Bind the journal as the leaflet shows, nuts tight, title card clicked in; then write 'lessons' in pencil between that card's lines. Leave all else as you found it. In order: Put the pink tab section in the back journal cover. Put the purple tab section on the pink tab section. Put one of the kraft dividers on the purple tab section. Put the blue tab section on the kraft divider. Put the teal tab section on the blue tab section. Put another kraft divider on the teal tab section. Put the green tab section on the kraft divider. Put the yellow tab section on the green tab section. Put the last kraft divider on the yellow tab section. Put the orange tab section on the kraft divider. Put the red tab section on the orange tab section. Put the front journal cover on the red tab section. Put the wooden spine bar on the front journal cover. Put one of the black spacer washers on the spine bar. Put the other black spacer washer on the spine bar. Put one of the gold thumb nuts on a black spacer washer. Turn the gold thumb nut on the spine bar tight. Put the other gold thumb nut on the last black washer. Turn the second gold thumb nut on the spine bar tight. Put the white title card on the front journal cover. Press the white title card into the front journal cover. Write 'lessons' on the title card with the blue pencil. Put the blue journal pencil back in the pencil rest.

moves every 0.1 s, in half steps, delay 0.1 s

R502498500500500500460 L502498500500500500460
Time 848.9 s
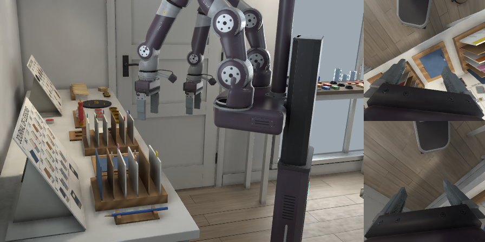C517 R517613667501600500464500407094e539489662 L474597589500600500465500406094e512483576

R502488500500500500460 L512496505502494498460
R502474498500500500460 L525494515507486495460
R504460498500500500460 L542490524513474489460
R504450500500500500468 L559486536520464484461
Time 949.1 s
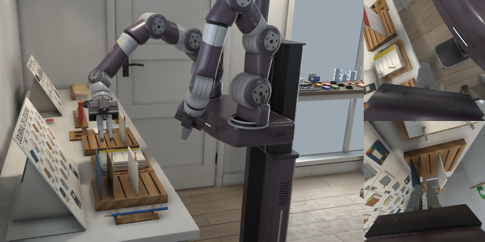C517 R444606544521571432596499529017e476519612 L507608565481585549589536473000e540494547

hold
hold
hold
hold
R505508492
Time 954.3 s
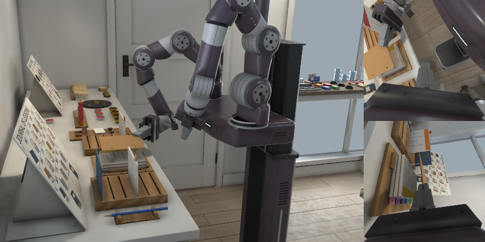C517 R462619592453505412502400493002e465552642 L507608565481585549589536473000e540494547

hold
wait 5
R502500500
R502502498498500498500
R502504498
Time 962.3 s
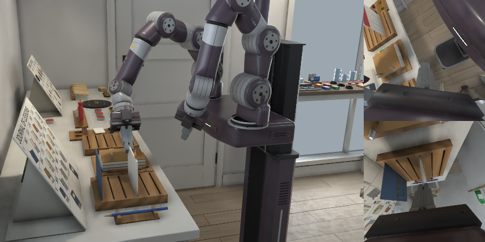C517 R463612540521571433596500529003e484518608 L507608565481585549589536473000e540494547

R502426502
R501410506500502498500
R499398510497504494500
R491394527490514481500
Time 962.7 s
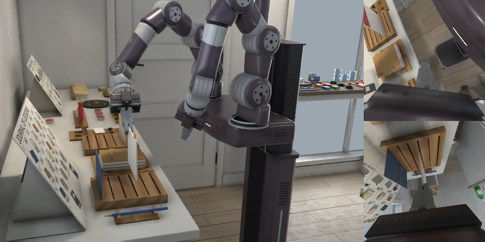C517 R463595541520571432596500527003e489508612 L507608565481585549589536473000e540494547

R483402545483526468500
R480424554480532460500
R480446556476536455500
R488472553477538453500
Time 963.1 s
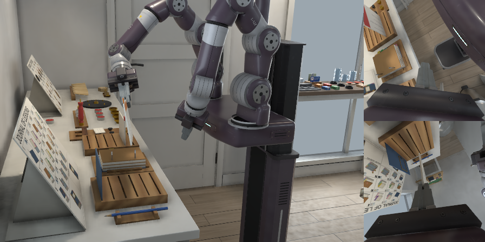C517 R459577550520556420597479509003e493500623 L507608565481585549589536473000e540494547

R497490552477538453500
R505506551475538453500
R509518549475538453500
R513526548476538455500
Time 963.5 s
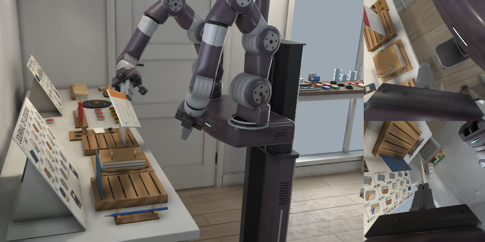C517 R459576561510534407584447490003e492500630 L507608565481585549589536473000e540494547

R517532548476538455500
R521540548476538455500
R521544548477538453500
R521548548479538454500
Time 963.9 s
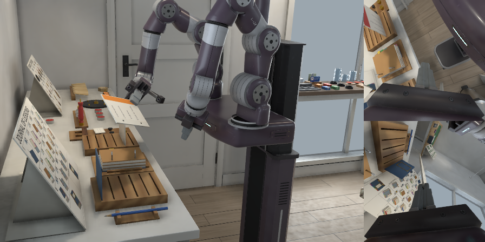C517 R463584572491517402558420481003e486506634 L507608565481585549589536473000e540494547

R519552550478538456500
R517556548478536458500
R513558546478534460500
R510556541481528466500
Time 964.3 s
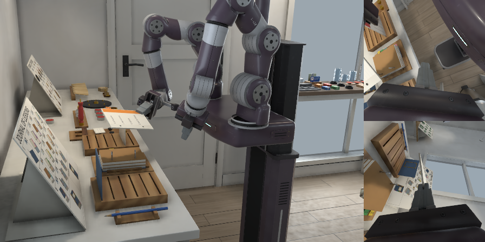C517 R467595582467507406523404485003e476521635 L507608565481585549589536473000e540494547

R504552535487522474500
R497550526492516483500
R492550519493512487500
R486548515
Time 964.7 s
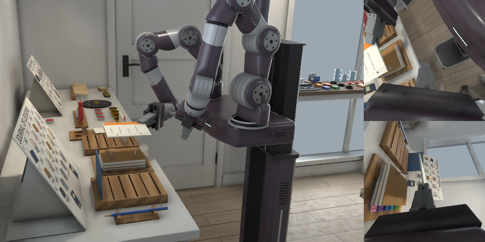C517 R467607589454505411504400492003e469538637 L507608565481585549589536473000e540494547

R483548512
R483546510
R485538509
R491522505
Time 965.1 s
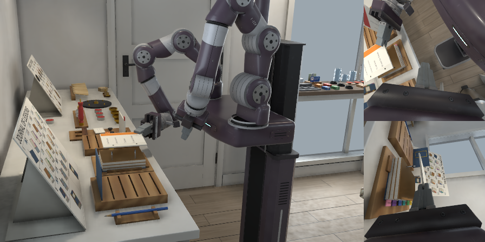C517 R463617591453504412503400494003e466549641 L507608565481585549589536473000e540494547

R500506502
hold
hold
hold
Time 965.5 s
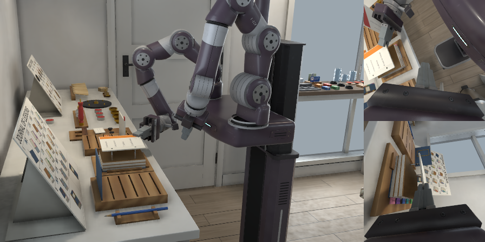C517 R462619592453505412502400493003e465552642 L507608565481585549589536473000e540494547

hold
R500498498
hold
hold
hold
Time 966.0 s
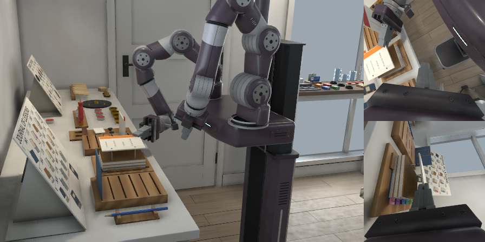C517 R462619591453505412502400493003e465552641 L507608565481585549589536473000e540494547

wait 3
R502500500498500498500
R502502500
R502504502498500498500
R504508502
R504508500
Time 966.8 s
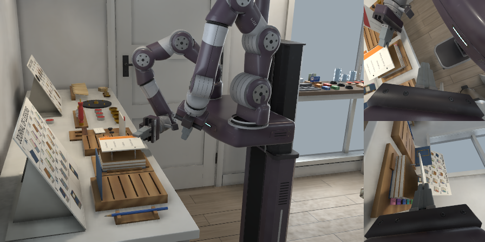C517 R462620592453505412501400494003e465553642 L507608565481585549589536473000e540494547

R502508500
R500508500
R502510500
R502506500
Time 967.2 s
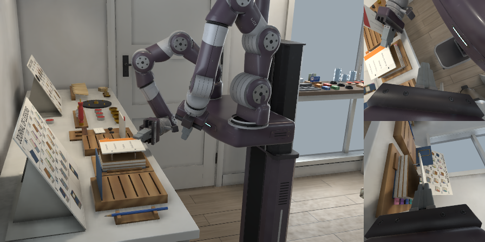C517 R462622592453505412501400494003e464555642 L507608565481585549589536473000e540494547

hold
hold
R502506500504500502500
R502512500508500503500
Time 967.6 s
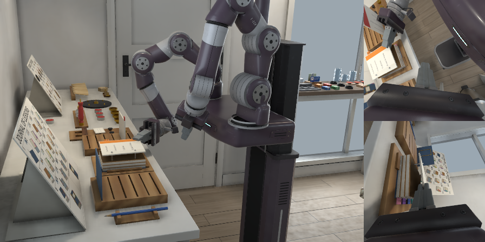C517 R462623592453505412501400494003e464556642 L507608565481585549589536473000e540494547

R502508500510500503500
R502504500516500504500
R502502498520500504500
R502504498520500504514
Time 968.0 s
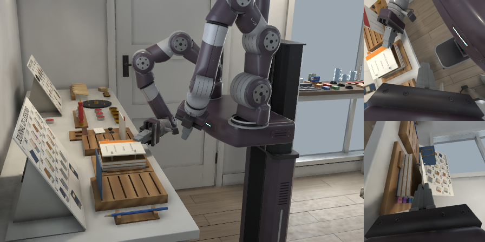C517 R462624592453508412504401489003e465556641 L507608565481585549589536473000e540494547

R502500498512500503500
R504498500
hold
hold
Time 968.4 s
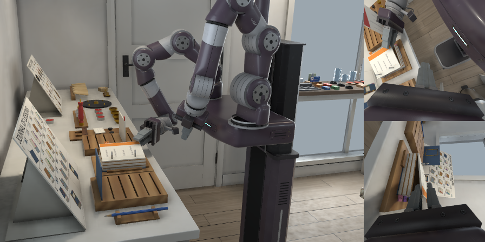C517 R463624591452515413505402481017e465552640 L507608565481585549589536473000e540494547

hold
R502498502
R510498517500496500500
R521496534500492500500
R527490547502490502500
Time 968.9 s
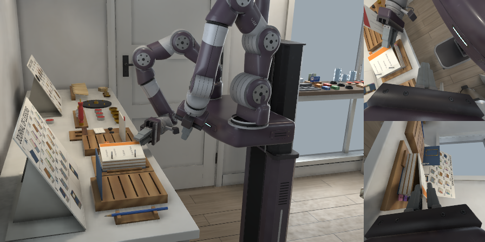C517 R463624593453515413505402481017e465552642 L507608565481585549589536473000e540494547

R527482549503486506500
R522460544508478519500
R514438540513470530500
R510422537518466538500
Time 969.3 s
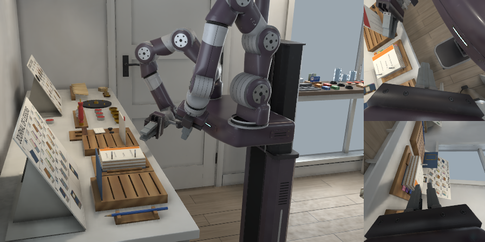C517 R468620602462515409514403478017e468546662 L507608566481585549589536473000e540494547

R508414541520462544500
R501420548521458546500
R492432554521458546500
R480448560520458544500
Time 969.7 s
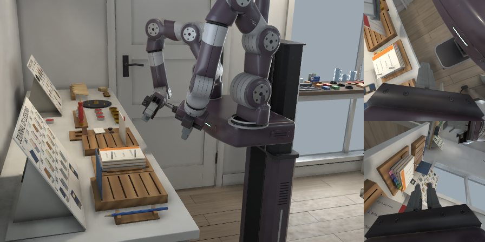C517 R470603612481521404547416472017e479522669 L507608565481585549589536473000e540494547

R469462567520458544500
R458474574522458544500
R450484579522458544500
R443494581520458542500
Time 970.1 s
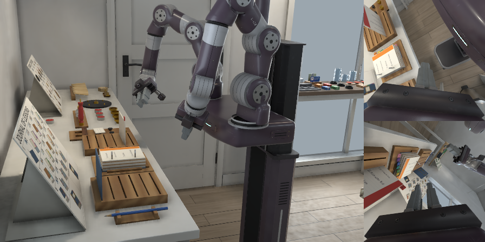C517 R463595627501534406578441480017e485511670 L507608566481585549589536473000e540494547

R439502582520456542500
R435510580522456544500
R436516574522458544500
R438530556522460542500
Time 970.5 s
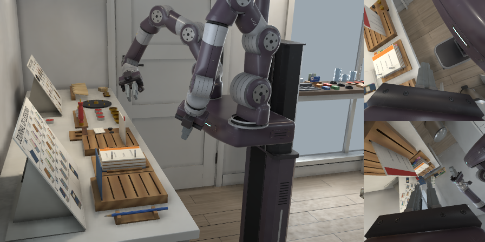C517 R451595645516551415595470501017e481513672 L507608566481585549589536473000e540494547

R442544536520464538500
R454546515517470532500
R468540503513480526500
R482524498509490515500
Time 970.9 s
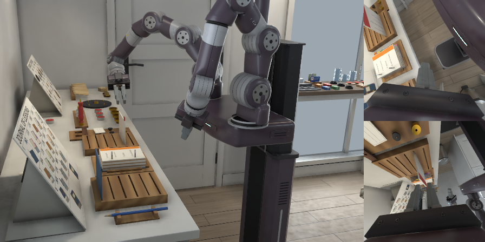C517 R439603654522567429597495524017e474519673 L506608566481585549589536473000e540494547

hold
hold
hold
hold
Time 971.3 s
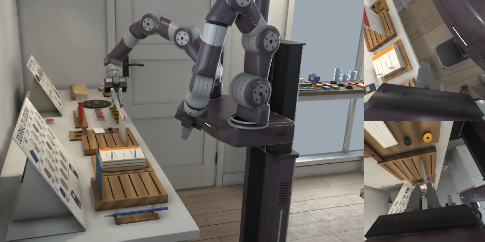C517 R436607654520571432596500529017e472520672 L507608566481585549589536473000e540494547

R505508488
R510518481
R513526473
R513528471
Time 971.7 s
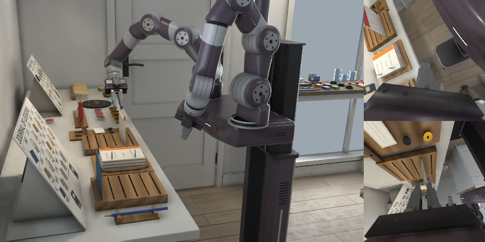C517 R437609652520571432596500529017e472521671 L507608566481585549589536473000e540494547

R511526473
R510522477
R508512485
R505502494500500500483
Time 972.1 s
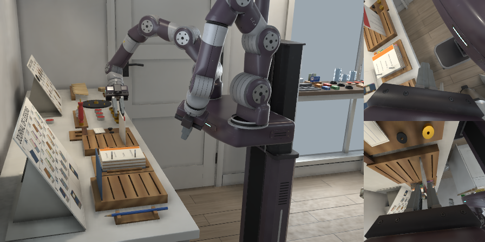C517 R439615646520571432596500529017e471522669 L507608566481585549589536473000e540494547

R502498500
hold
hold
hold
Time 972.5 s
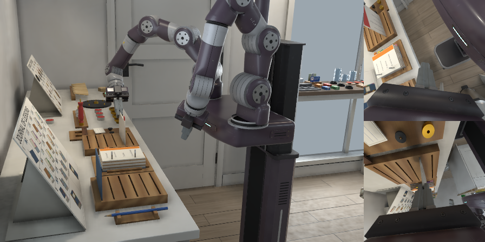C517 R439615646521571433596500529003e471523668 L507608566481585549589536473000e540494547

hold
R502494498
R502476498
R502456498
R504438496
R505428492
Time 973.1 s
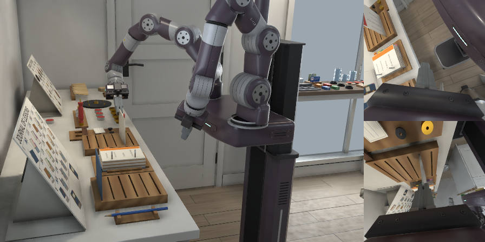C517 R439611646521571433596500529003e472520668 L506608566481585549589536473000e540494547

R508418485
R510408477
R514402463496502496500
R522404446493508489500
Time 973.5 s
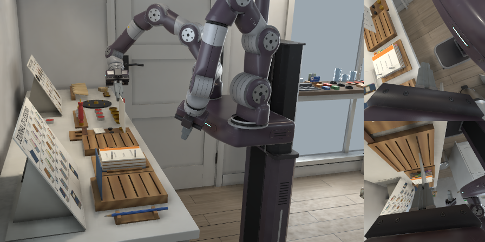C517 R440594643520571433596500528003e480509664 L506608566481585549589536473000e540494547

R528420422486518478500
R534444403481526468500
R536466389478530462500
R536482387476534457500
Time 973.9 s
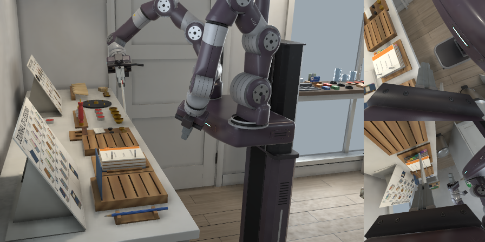C517 R445577627520563425598488516003e488501657 L507608566481585549589536473000e540494547

R535494391476538455500
R535502399477538453500
R533510413475538453500
R532516427476538455500
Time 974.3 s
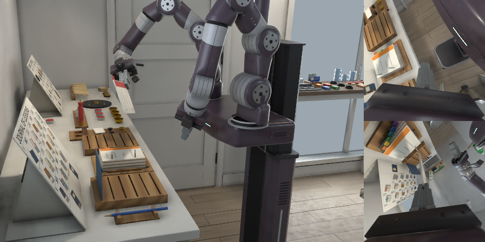C517 R451576603515543411591459496003e489500650 L507608565481585549589536473000e540494547

R530522441476540455500
R527528455476538455500
R525534468476538455500
R524540478477538453500
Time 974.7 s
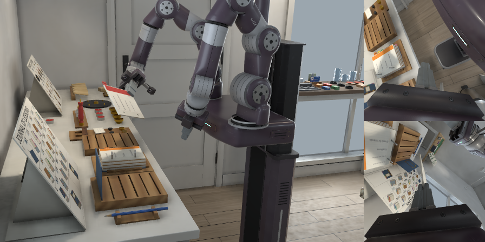C517 R457580590499523403569430483003e487504646 L507608565481585549589536473000e540494547

R525544489477538453500
R524550498478538456500
R522556504478538458500
R519558506478536458500
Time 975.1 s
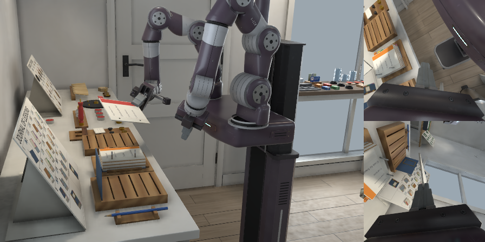C517 R462589587477510403537409482003e479515643 L507608565481585549589536473000e540494547

R513558507482530464500
R509556507487524472500
R505554509492516481500
R501554512493510487500
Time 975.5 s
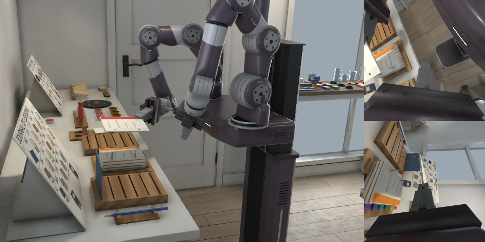C517 R465602588457505410509401490003e471533638 L507608565481585549589536473000e540494547

R495550514497506494500
R493550513
R491546513
R491540511
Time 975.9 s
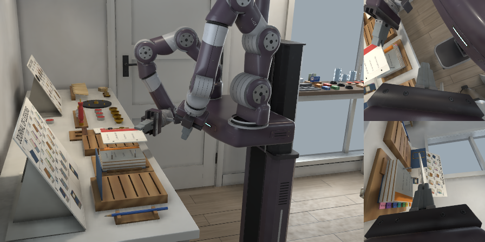C517 R464613590453504412502400494003e467547639 L507608565481585549589536473000e540494547

R497524506
hold
R502498500e512494501 Le498500500
hold
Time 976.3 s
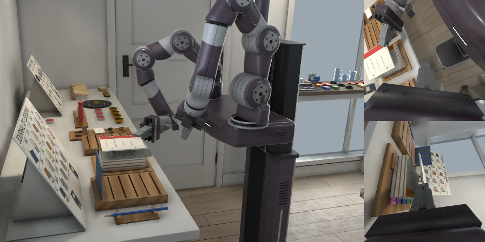C517 R463619592453505412502400493003e465552641 L507608565481585549589536473000e540494547

hold
hold
hold
hold
R502500500498500498500
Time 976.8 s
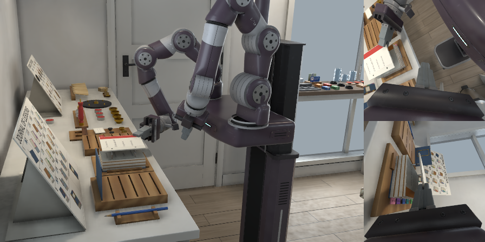C517 R463619592453505412502400493003e467551642 L507608565481585549589536473000e540494547

R500502500
R500504500498500498500
R500506500
R502506500
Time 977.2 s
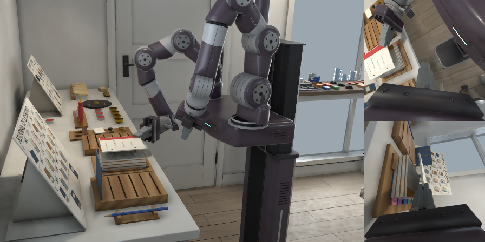C517 R462620592453505412500400494003e467552642 L507608565481585549589536473000e540494547

R502508500
R502508500
R502508500
R502506500
